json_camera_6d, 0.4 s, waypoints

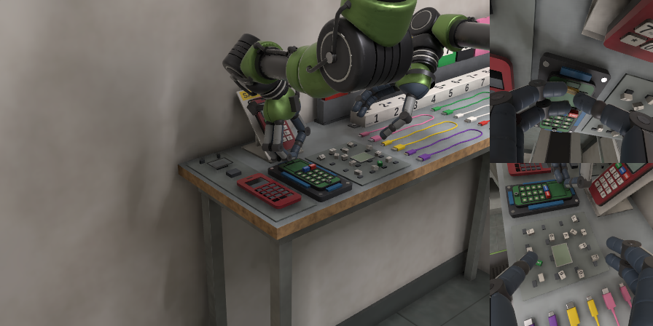R 275 -92 1242, -68 71 17, -37 -54 76, 85, tips 0 -51 146, 12 50 146, -12 50 146. L 98 -9 1205, 20 95 26, 67 -33 67, 4, tips 0 11 129, 12 -13 131, -12 -7 130. Base. Camera 534, -3 -90 -42
{"right": {"position": [0.275, -0.092, 1.242], "rotation": [-0.629, -0.454, -0.631, -0.370, -0.540, 0.756], "gripper": 0.085, "thumb": [0.000, -0.051, 0.146], "index": [0.012, 0.050, 0.146], "middle": [-0.012, 0.050, 0.146]}, "left": {"position": [0.098, -0.009, 1.205], "rotation": [-0.716, -0.034, 0.697, 0.668, -0.325, 0.669], "gripper": 0.004, "thumb": [0.000, 0.011, 0.129], "index": [0.012, -0.013, 0.131], "middle": [-0.012, -0.007, 0.130]}, "base": [0.000, 0.000, 0.000]}

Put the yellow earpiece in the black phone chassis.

{"right": {"position": [0.274, -0.092, 1.242], "rotation": [-0.629, -0.454, -0.632, -0.370, -0.540, 0.756], "gripper": 0.085, "thumb": [0.000, -0.052, 0.146], "index": [0.012, 0.051, 0.147], "middle": [-0.012, 0.051, 0.147]}, "left": {"position": [0.098, -0.003, 1.209], "rotation": [-0.704, -0.035, 0.710, 0.681, -0.315, 0.661], "gripper": 0.005, "thumb": [0.000, 0.012, 0.129], "index": [0.012, -0.014, 0.131], "middle": [-0.012, -0.007, 0.130]}, "base": [0.000, 0.000, 0.000]}
